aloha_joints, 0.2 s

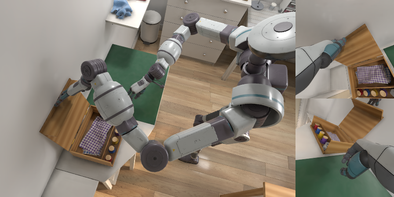R joints 80 38 -94 111 19 -38 56, 633 75 89, 20 22 -96, 68 67 29, 17, tips 22 39 153, 30 77 155, 5 76 155. L joints 90 42 -54 87 42 -105 42, 814 348 384, -23 20 -95, -93 -35 15, 35, tips 73 -128 92, 38 -177 119, 6 -190 126. Torso joints 521. Base. Camera 440 741 1328, 7 -49 -87, -95 -29 9
[1.564, 0.731, -0.949, 1.517, 0.739, -1.835, 0.725, 0.29, 0.073, -0.128, 0.092, 0.038, -0.177, 0.119, 0.006, -0.190, 0.126, 1.388, 0.663, -1.632, 1.941, 0.339, -0.661, 0.986, 0.14, 0.022, 0.039, 0.153, 0.030, 0.077, 0.155, 0.005, 0.076, 0.155, 0.521, 0.000, 0.000, 0.000]

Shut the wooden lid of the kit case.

[1.559, 0.732, -0.949, 1.519, 0.736, -1.831, 0.727, 0.29, 0.072, -0.128, 0.092, 0.038, -0.177, 0.120, 0.006, -0.189, 0.126, 1.388, 0.663, -1.632, 1.941, 0.339, -0.662, 0.986, 0.14, 0.022, 0.039, 0.153, 0.030, 0.077, 0.155, 0.005, 0.076, 0.155, 0.521, 0.000, 0.000, 0.000]
